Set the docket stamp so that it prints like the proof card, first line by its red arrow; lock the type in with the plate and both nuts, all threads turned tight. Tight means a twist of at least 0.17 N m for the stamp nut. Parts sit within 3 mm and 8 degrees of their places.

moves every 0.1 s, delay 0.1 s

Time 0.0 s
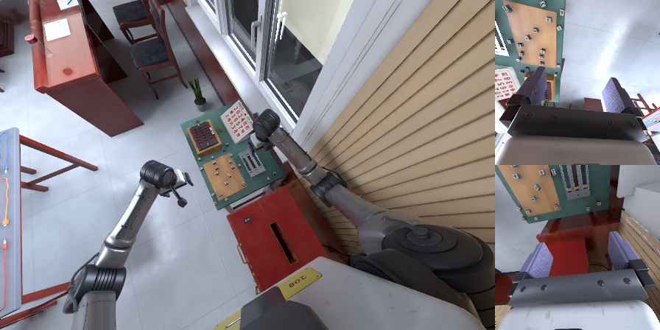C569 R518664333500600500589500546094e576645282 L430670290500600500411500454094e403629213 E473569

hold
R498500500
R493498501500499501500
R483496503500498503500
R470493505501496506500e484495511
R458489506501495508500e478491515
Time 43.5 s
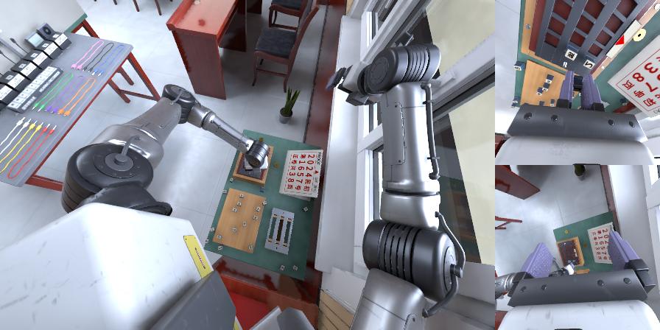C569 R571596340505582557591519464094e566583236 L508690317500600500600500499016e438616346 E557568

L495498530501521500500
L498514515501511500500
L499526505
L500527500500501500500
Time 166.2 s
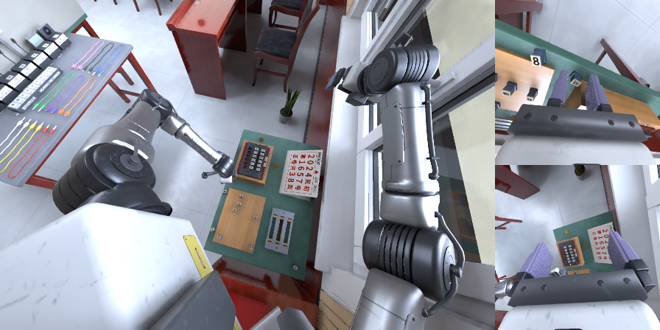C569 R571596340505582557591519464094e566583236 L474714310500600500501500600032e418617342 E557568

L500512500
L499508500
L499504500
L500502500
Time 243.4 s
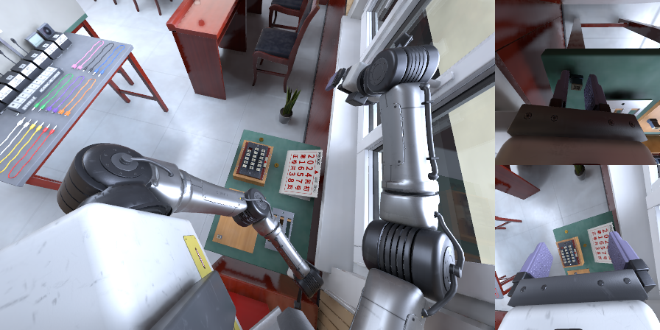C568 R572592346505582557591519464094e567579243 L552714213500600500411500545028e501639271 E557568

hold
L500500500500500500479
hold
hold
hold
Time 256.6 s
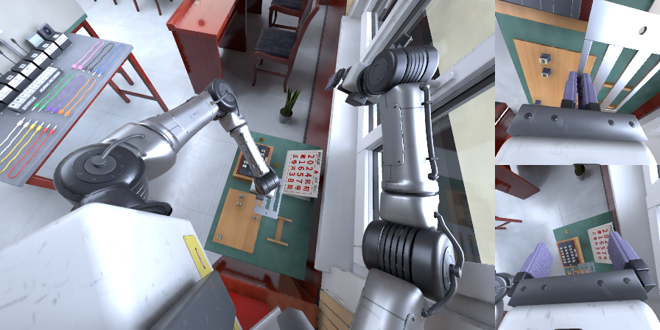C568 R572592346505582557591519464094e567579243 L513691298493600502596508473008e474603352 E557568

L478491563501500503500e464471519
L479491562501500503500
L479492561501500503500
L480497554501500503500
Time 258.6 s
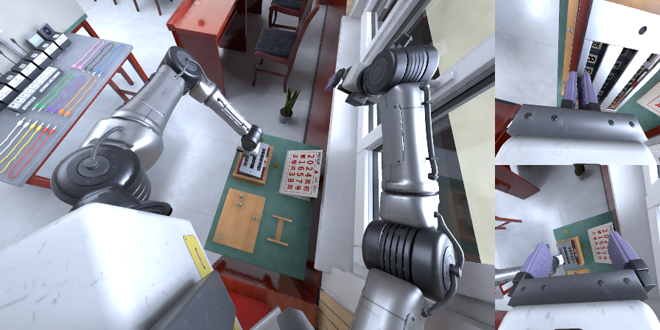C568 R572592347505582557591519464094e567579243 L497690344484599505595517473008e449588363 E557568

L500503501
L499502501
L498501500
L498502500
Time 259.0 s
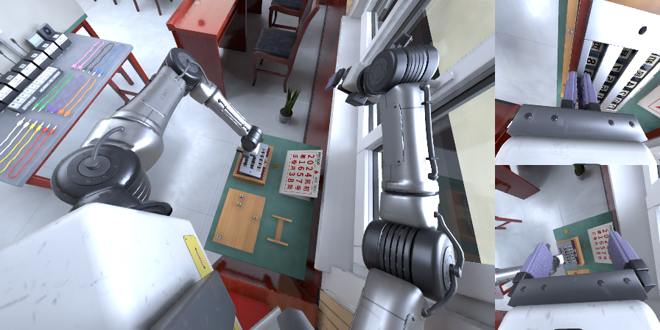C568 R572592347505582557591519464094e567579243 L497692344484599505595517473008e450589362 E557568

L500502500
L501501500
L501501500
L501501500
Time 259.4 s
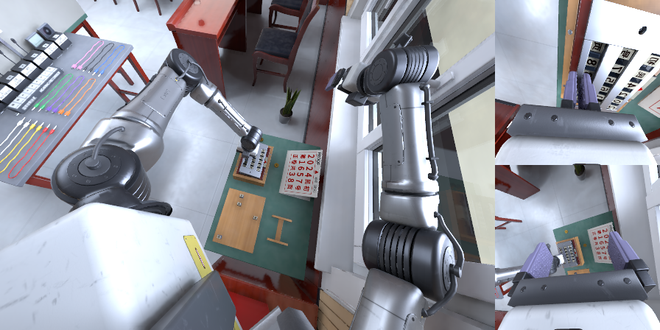C568 R572592347505582557591519464094e567579243 L497692344484599505595517473008e450589362 E557568

L500502500
hold
L499501500
L500501500
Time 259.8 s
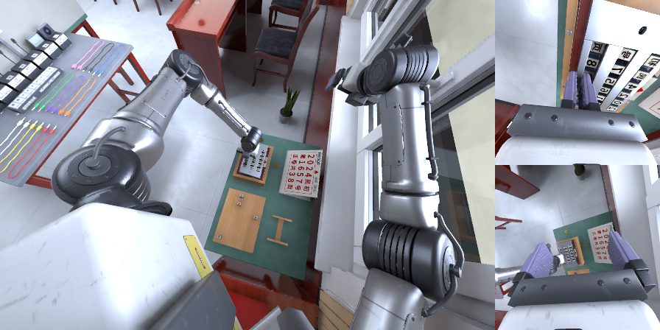C568 R572592346505582557591519464094e567579243 L497693344484599505595517473008e450590362 E557568

L500502500
hold
L501501500
hold
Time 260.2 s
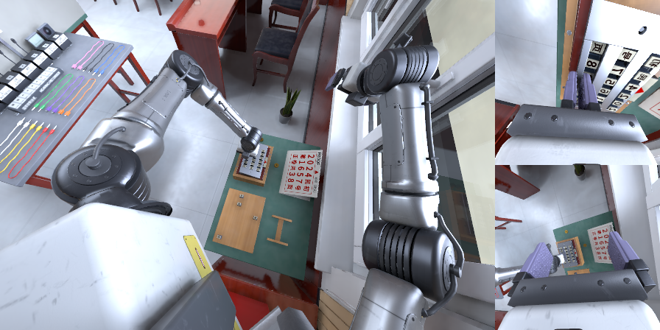C568 R572592347505582557591519464094e567579243 L497694344484599505595517473008e450590362 E557568

L501501500
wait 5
L500500500500500500510
L500500500500500500508
hold
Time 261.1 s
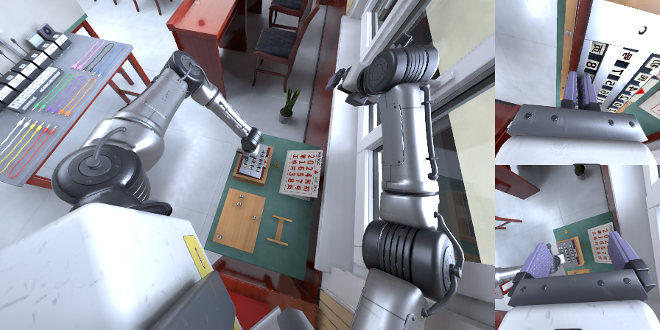C568 R572592347505582557591519464094e567579243 L497694344484599505595517473008e451591362 E557568

hold
hold
hold
hold
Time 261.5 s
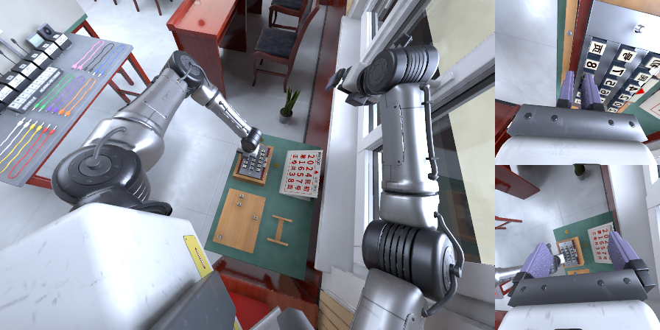C568 R572592346505582557591519464094e567579243 L497694344484599505595517473016e451591362 E557568

hold
hold
hold
hold
L501490500
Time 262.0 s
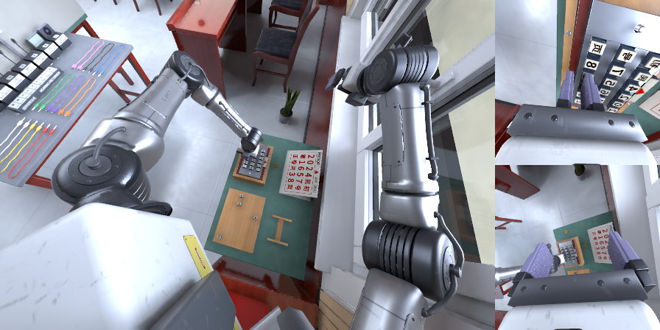C568 R572592347505582557591519464094e567579243 L497694344484599505595517473016e450591362 E557568

L503482502500497500519
L508481510500489499500e497489503
L512488520500479497500e497492502
L519498534500465495500e499500500
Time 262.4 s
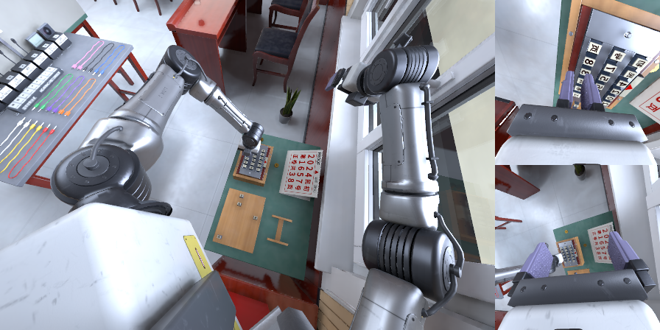C568 R572592346505582557591519464094e567579243 L499688346485599503597516482020e449588363 E557568

L524508545500453494500e505508498
L527513550501447494500e512513496
L529514552503446494500e517515494
L526519550504448495500e521520491
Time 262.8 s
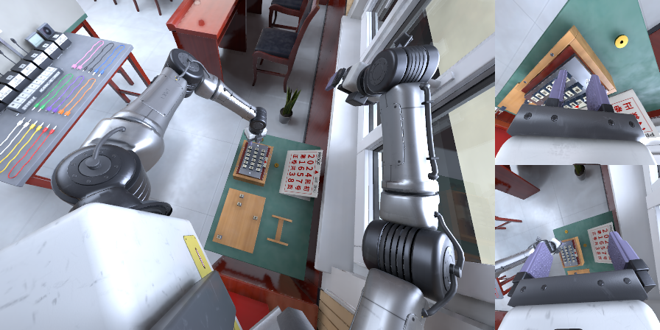C568 R572591346505582557591519464094e567579243 L509691365493600496588508547035e451589362 E557568

L524526546504453496500e527526487
L517534532503467497500e529531484
L511538519503480498500
L504533508502490499500
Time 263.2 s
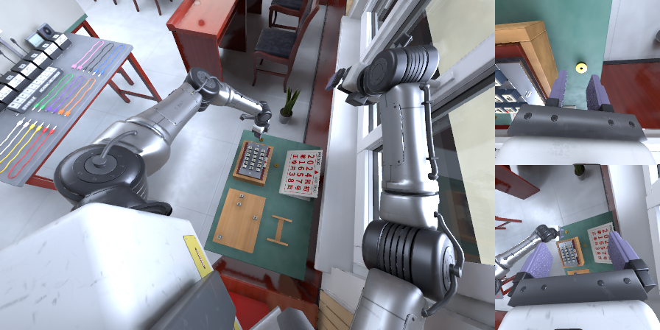C568 R572591347505582557591519464094e567579243 L518702381499600498548502588035e461600357 E557568

L501522503
L500511501
hold
hold
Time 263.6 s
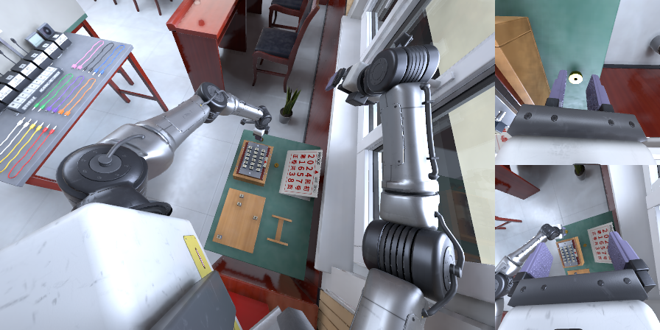C568 R572591347505582557591519464094e567579243 L519710382500600499543500590035e467608352 E557568

hold
hold
L500503500
L499507499
L499512498
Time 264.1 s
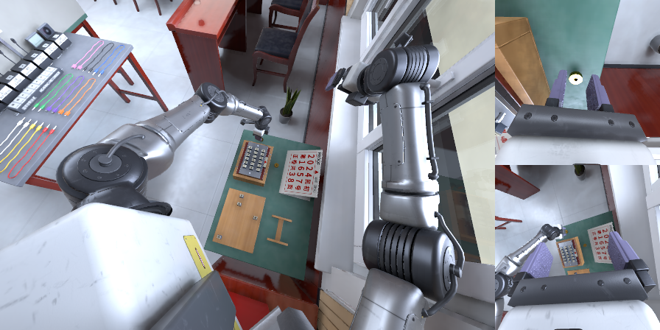C568 R572591347505582557591519464094e567579243 L518711383500600500543500590035e467609351 E557568

L500514499
L500512500
L500509500
hold
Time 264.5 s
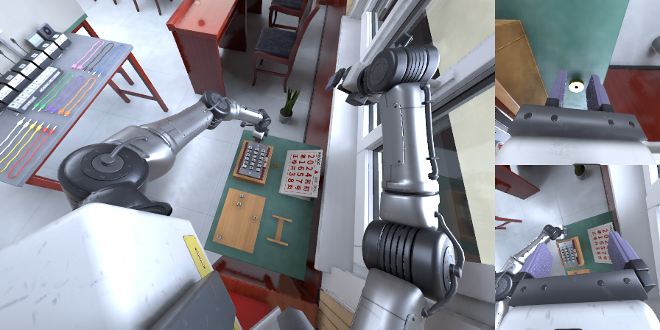C568 R572591346505582557591519464094e567579243 L518716382500600499543500590035e470613348 E557568

hold
hold
L500500500500500500475
hold
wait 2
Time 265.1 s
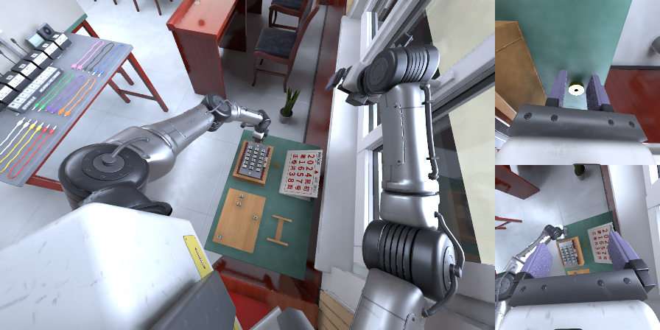C568 R572591347505582557591519464094e567579243 L518717382500600500543500590035e470614347 E557568

hold
hold
hold
hold
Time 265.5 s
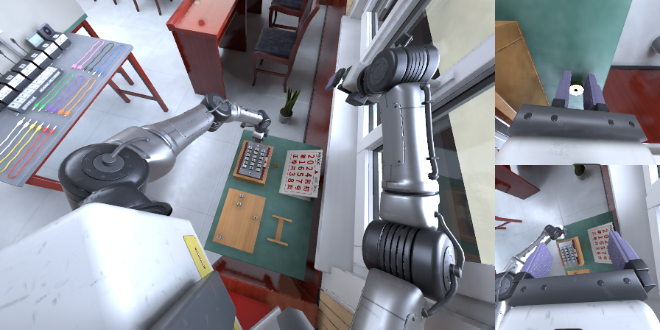C568 R572591347505582557591519464094e567579243 L518717382500600500543500590024e470614347 E557568

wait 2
L500492499500501500500
L500482497500503500500
L498467493501510500500e480466524
L495456484500518500500e473457528
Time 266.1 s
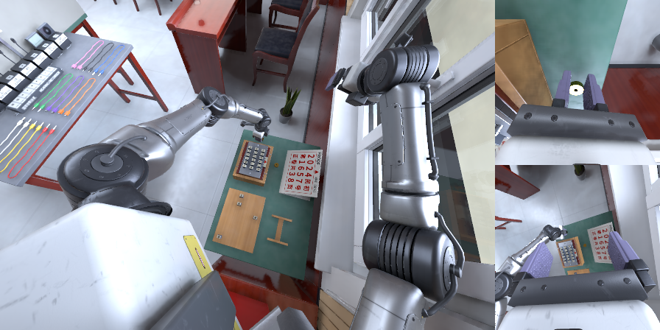C568 R572591347505582557591519464094e567579243 L518712381500600500546500589024e468611350 E557568

L492452473499527500500e469455526
L490456465499534500500
L491468465499534500500
L493480470500529500500
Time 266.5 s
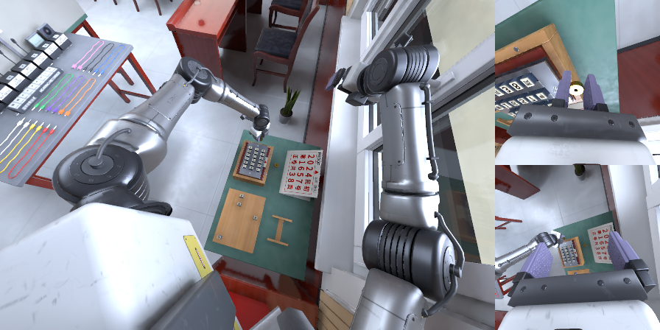C568 R572591346505582557591519464094e567579243 L515694370501600500577499564024e456594360 E557568

L496492481500519501500
L498499490500510501500
hold
hold
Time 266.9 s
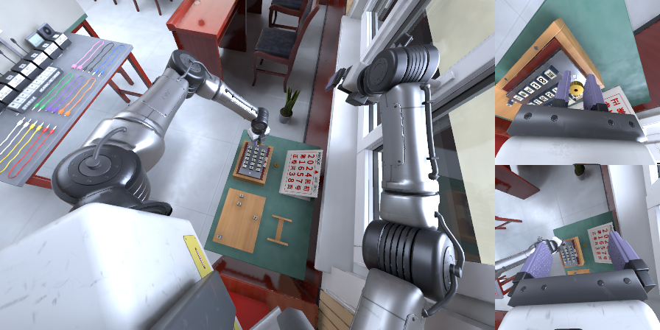C568 R572591347505582557591519464094e567579243 L513691363500600500590500544024e452590362 E557568

L500500500
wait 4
L500501500
L499503501
L499505501
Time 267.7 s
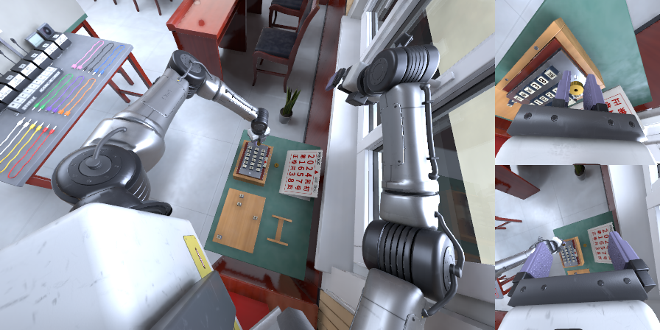C568 R572591347505582557591519464094e567579243 L513691363500600500590500544024e452590362 E557568

L499506501499500499500
L500505500
L500504500500500500500
L500503500
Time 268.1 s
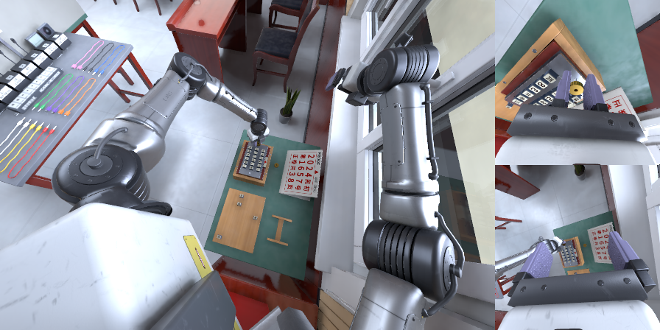C568 R572591347505582557591519464094e567579243 L513693363501600499590500544024e452592361 E557568

L500502500
L501501500
L501501500
L500500501
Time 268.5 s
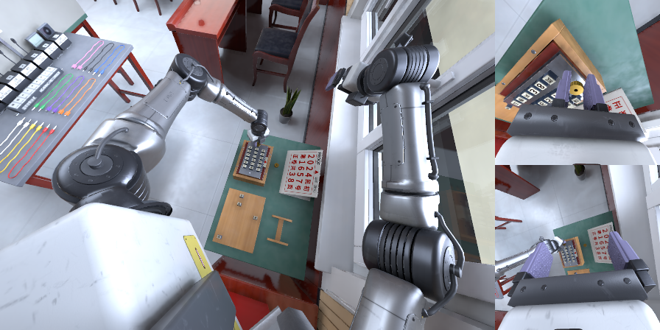C568 R572591347505582557591519464094e567579243 L513694363500600500590500544024e453592361 E557568

L499500501
L498500500
L499500498
L500501498
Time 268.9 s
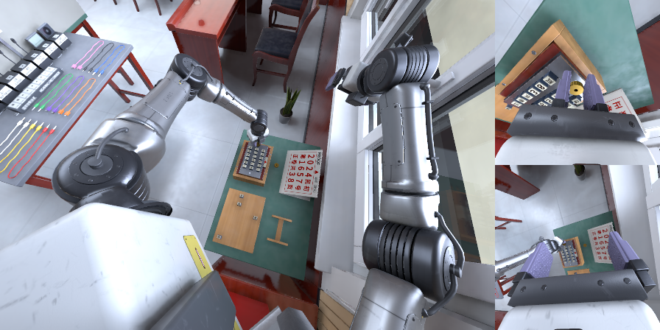C568 R572591347505582557591519464094e567579243 L513694363500600500590500544024e453592361 E557568

hold
L500502500
L500503500
L500503500
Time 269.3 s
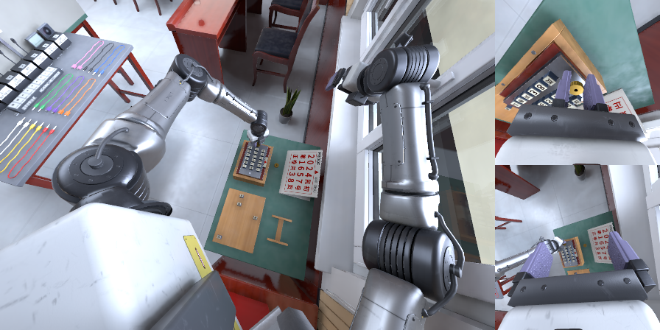C568 R572591347505582557591519464094e567579243 L513695363500600500590500544024e453593361 E557568

L500502500
hold
hold
L501501500500506500500
L502501500500512500500e505498500
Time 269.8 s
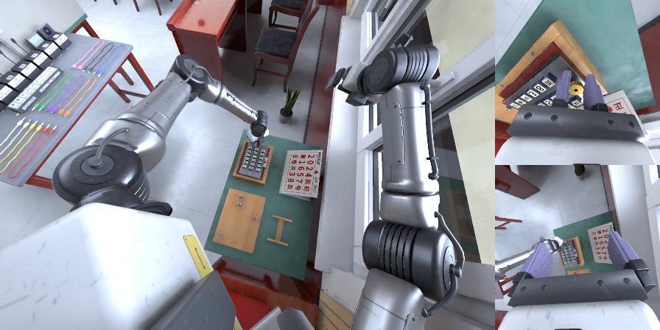C568 R572591347505582557591519464094e567579243 L513695363500600500590500544024e453593361 E557568

L502501501500517500500
L503501500500519500500
L503501500500520500500
L503501500500521499500
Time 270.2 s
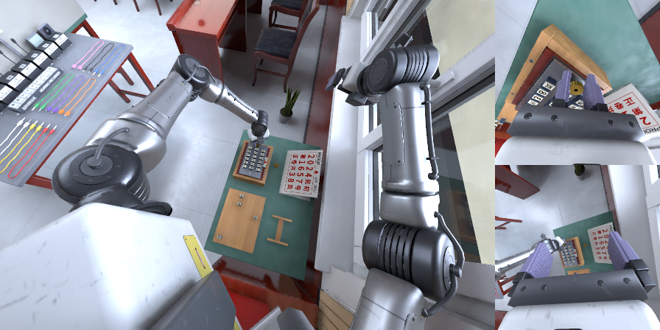C568 R572592347505582557591519464094e567579243 L513695363500600500597500523024e455592361 E557568

L503501500500521499500
L503501500500520500500
L503501500500519500500
L503501500500517499500
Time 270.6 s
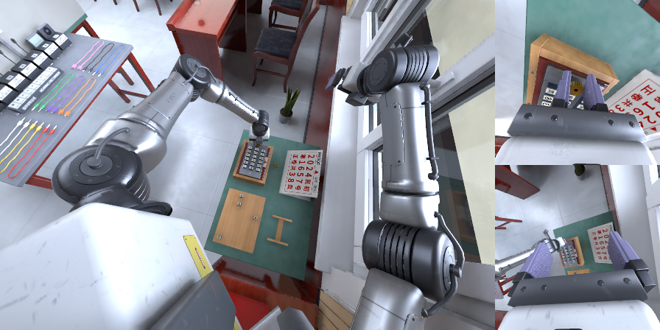C568 R572592347505582557591519464094e567579243 L514695363500600500600500495024e456593361 E557568

L502501500500514500500e504498500
L502501500500511500510
L501501500500507499503
hold
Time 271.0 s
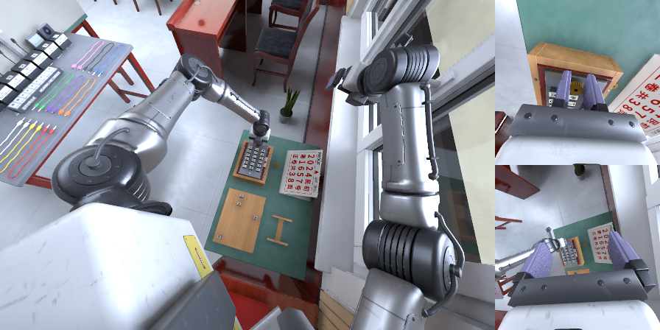C569 R571596340505582557591519464094e566583236 L514700356500600499597500475024e456596353 E557568

hold
hold
hold
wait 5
L498502503
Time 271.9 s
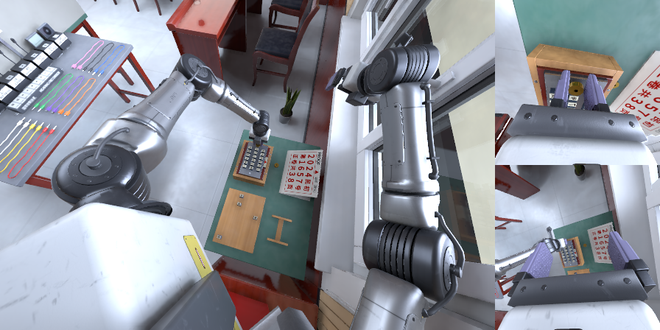C569 R571596340505582557591519464094e566583236 L514700356501600500596499472027e455596353 E557568

L496504504
L494503496
L492502487
L491502480500500501500
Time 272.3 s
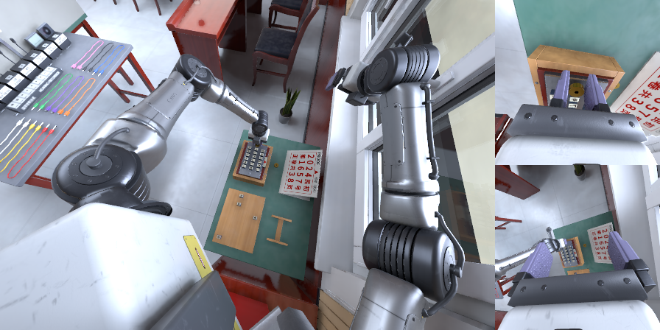C569 R571596340505582557591519464094e566583236 L513701356501600500596499472027e455597353 E557568

L492501479
L499501484
L507501493
L510500505
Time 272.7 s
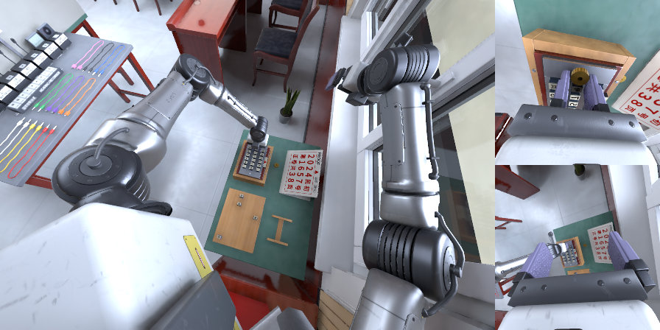C569 R570596340505582557591519464094e566583236 L512701349500600500596500472027e454597354 E557568

L510500515
L510499520
L508499520
L503499515
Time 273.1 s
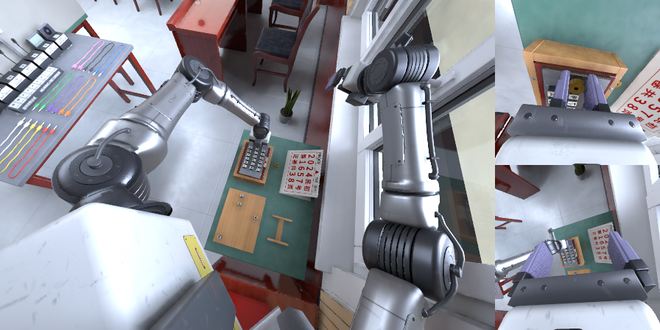C569 R571596340505582557591519464094e566583236 L514701355499600499596500473027e456598353 E557568

L495499507e497495502
L492499496e495494502
L491499486
L491500479
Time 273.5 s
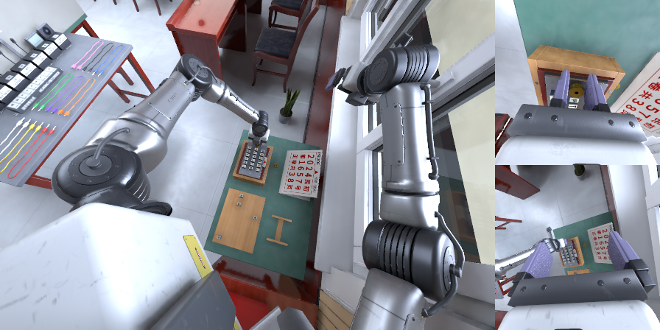C568 R572591347505582557591519464094e567579243 L514696363500600500596499472027e457592361 E557568

L493501479
L499501485
L507501493
L510500505
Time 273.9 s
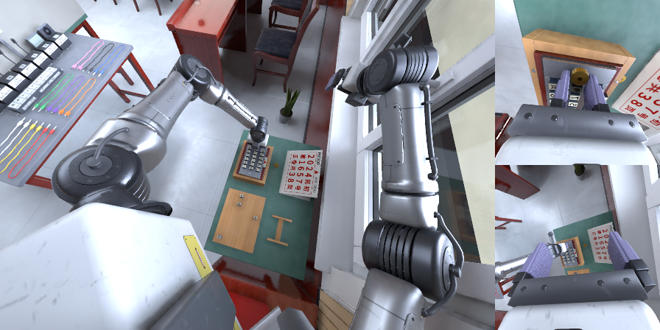C568 R572592346505582557591519464094e567579243 L513697356500600500596500472027e455592361 E557568

L510499514
L510499519
L509499520
L502499515
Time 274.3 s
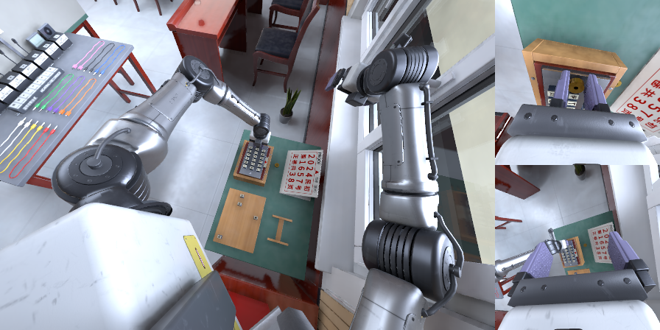C568 R572592346505582557591519464094e567579243 L516697361499600499596500472028e458593360 E557568

L495499507
L492499496
L491500486
L492501480
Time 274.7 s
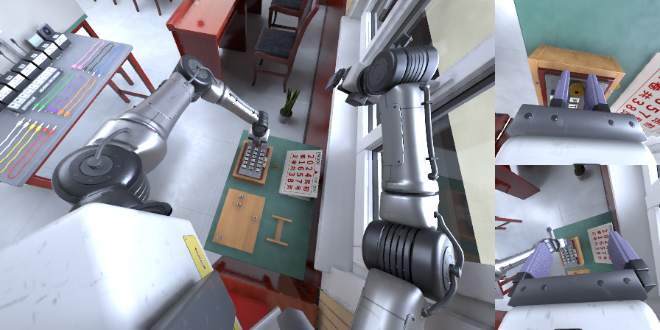C568 R572592347505582557591519464094e567579243 L514697363500600500596499472027e456593360 E557568

L493501479
L499501485
L506501493e509499499
L510500505
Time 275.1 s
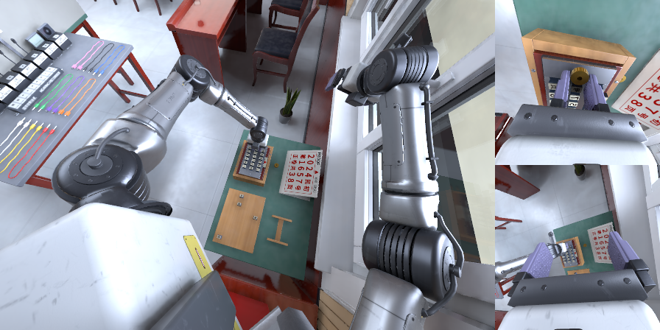C568 R572592346505582557591519464094e567579243 L513697356500600500596500472027e455593361 E557568

L510499515
L510499520
L509499520
L502499514
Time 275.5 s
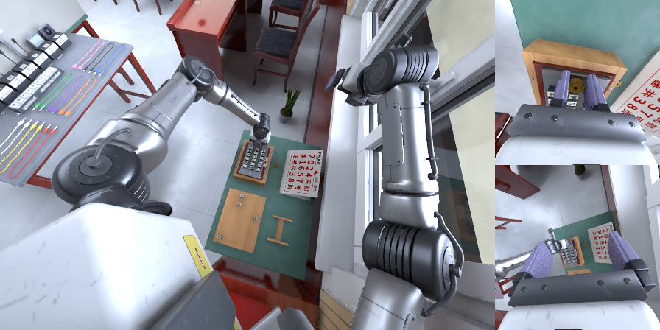C568 R572592347505582557591519464094e567579243 L516697362499600499596500472028e458593360 E557568

L496498507
L492499496
L491500486
L491501480
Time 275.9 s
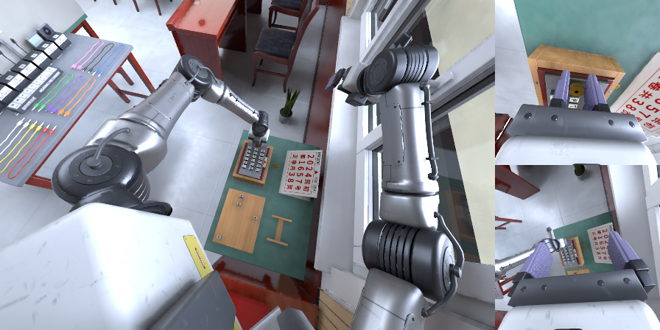C568 R572592347505582557591519464094e567579243 L514697363500600500596499472027e456593360 E557568

L493501480
L499501485
L506501492
L510500505
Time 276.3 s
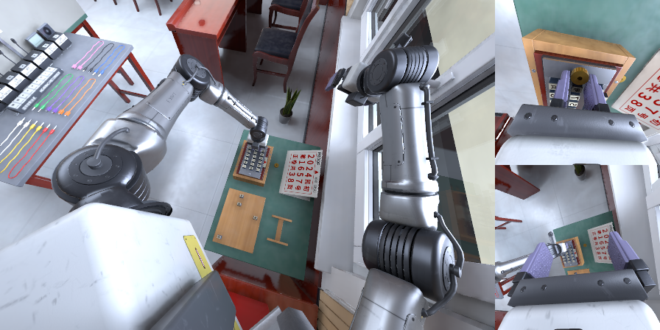C568 R572592347505582557591519464094e567579243 L513697356500600500596500472027e455592361 E557568

L510500515
L510499520
L508499520
L503499515e501498500
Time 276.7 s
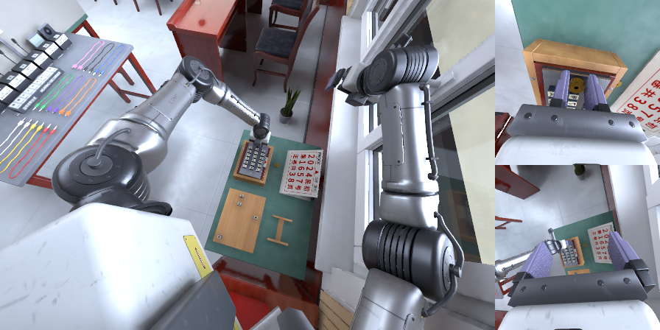C568 R572592346505582557591519464094e567579243 L515697362499600499596500472027e457593360 E557568

L495499507e497496502
L492499496
L491500485
L491501479
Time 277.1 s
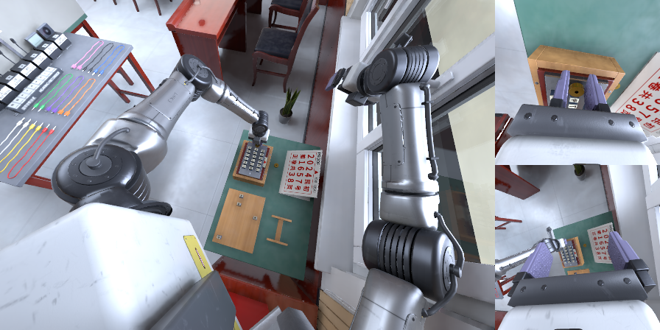C568 R572591347505582557591519464094e567579243 L514697363501600500596499472027e457592361 E557568

L493500480
L499501486
L507501493
L510500504
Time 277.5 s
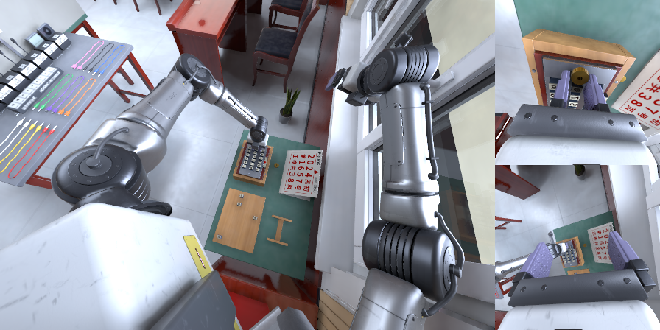C568 R572592347505582557591519464094e567579243 L513697356500600500596500472027e455592361 E557568

L510499514
L510499520
L510499520
L508499513
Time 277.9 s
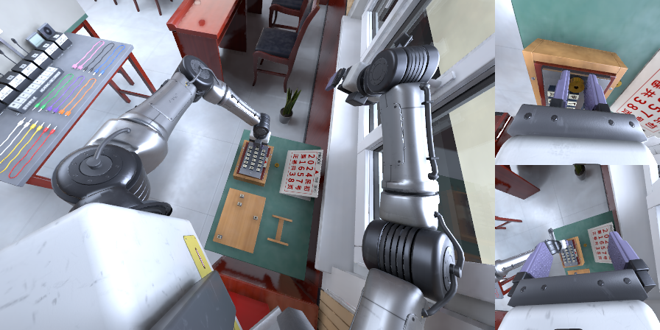C568 R572592347505582557591519464094e567579243 L516697361499600499596500472028e458593360 E557568

hold
hold
hold
L499499502
L494499502
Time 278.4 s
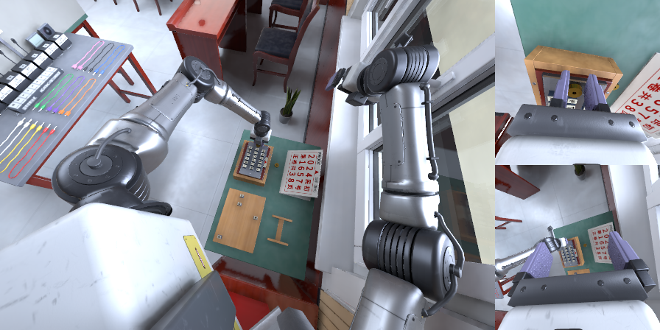C568 R572592347505582557591519464094e567579243 L516697364499600499596500472028e458593360 E557568

L491499495
L491500486
L492501480e497495502
L492501479
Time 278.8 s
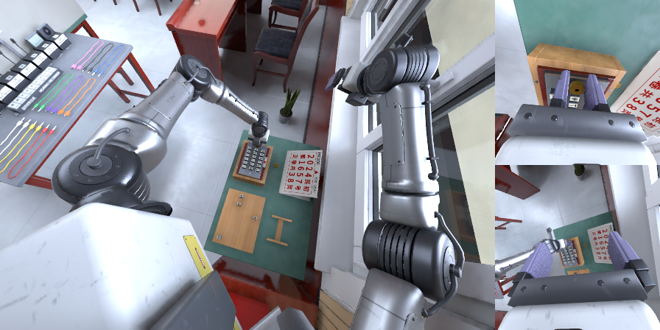C568 R572591347505582557591519464094e567579243 L514696362501600500596499472027e456593361 E557568

L499500485
L506500493
L511500505
L510500515
